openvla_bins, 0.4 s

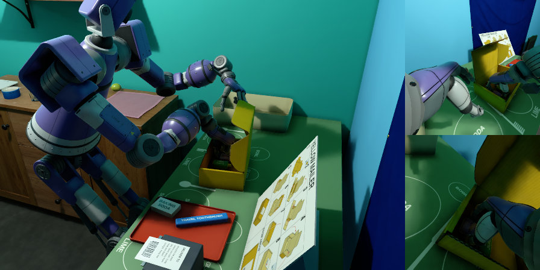R 91 84 1290, 2 88 47, 97 9 -20, 36, tips 15 21 124, 24 72 125, 6 72 125, -10 43 56. L 117 -107 1349, -21 98 -2, -73 -14 67, 70, tips 15 -4 124, 24 -89 126, 7 -90 125, -10 -40 66. Base. Camera 1461, -2 -88 -47

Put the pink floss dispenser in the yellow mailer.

128 127 128 128 128 128 113 128 122 128 128 133 128 128 133 128 128 127 128 128 128 128 128 128 128 186 128 128 128 128 128 128 128 128 128 128 128 128 128 128 128
